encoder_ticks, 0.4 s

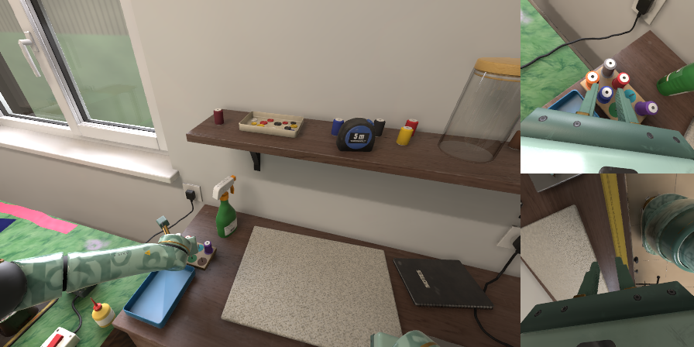R joints -3 -3 -25 131 108 149 47, 316 -119 935, 24 1 -97, -97 -1 -24, 29. L joints 40 53 -69 90 31 -75 -62, 510 423 859, 54 42 -73, 62 -79 0, 31. Torso joints 420. Base. Head 18 34. Camera 125 28 1476, 79 26 -56, 31 -95 0
2018,2018,1761,3543,3273,3748,2583,29,2501,2647,1265,3069,2404,1191,1338,31,420,0,0,2048,2253,2436

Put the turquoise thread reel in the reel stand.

2018,2018,1761,3543,3274,3748,2583,29,2498,2683,1283,3166,2447,1111,1364,34,420,0,0,2048,2252,2437
